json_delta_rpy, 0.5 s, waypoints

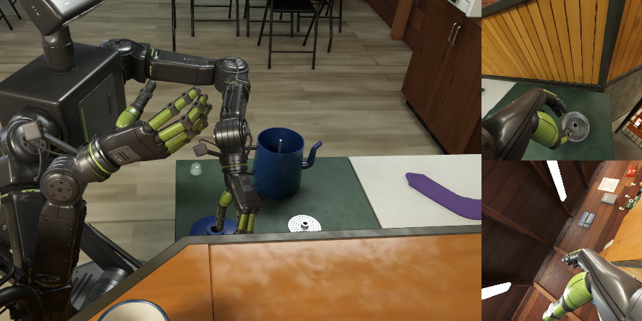R 396 -251 561, 32 82 47, 84 -47 27, 96, tips 15 -12 123, 21 106 124, 4 106 125, -13 107 122, -28 104 102. L 468 -135 152, -22 -32 -92, -84 54 1, 29, tips 15 -25 124, 24 -69 126, 6 -69 126, -10 -40 66, -22 -39 59. Base. Camera 638 -825 909, -17 77 -61, 97 25 6

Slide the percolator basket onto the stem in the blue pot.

{"right": {"position": {"x": -0.2, "y": -0.1, "z": 0.0}}, "left": {"position": {"x": -5.0, "y": -29.1, "z": -67.0}, "rotation": {"roll": 6.1, "pitch": -4.1, "yaw": -0.3}, "grip": 0.31, "thumb": {"thumb_x": 0.1, "thumb_y": 0.3, "thumb_z": 0.0}, "index": {"index_x": -0.2, "index_y": 0.2, "index_z": -0.5}, "middle": {"middle_x": 0.0, "middle_y": -0.3, "middle_z": -0.4}, "little": {"little_x": 0.2, "little_y": 0.0, "little_z": 0.1}}, "base": {"forward": 0.1, "left": 0.0, "turn_left": 0.0}}
